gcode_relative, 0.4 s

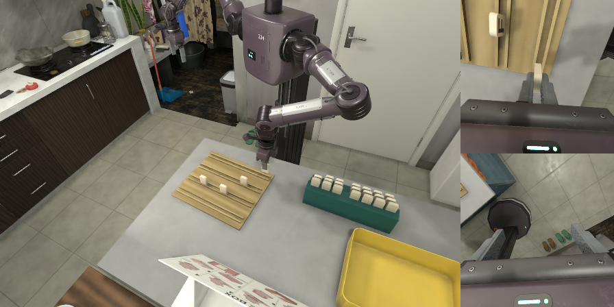R 354 -371 389, 0 0 -100, 0 -100 0, 110. L 302 280 93, 1 0 -100, -86 -51 0, 11. Base. Camera 825 894 943, -36 -63 -69, -83 55 -6

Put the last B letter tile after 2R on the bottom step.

T1 G91 G1 X-0.5 Y0.9 Z0.4
T2 G91 G1 X-41.5 Y90.2 Z39.9 A-0.1 B0.4 C43.4 S0.0
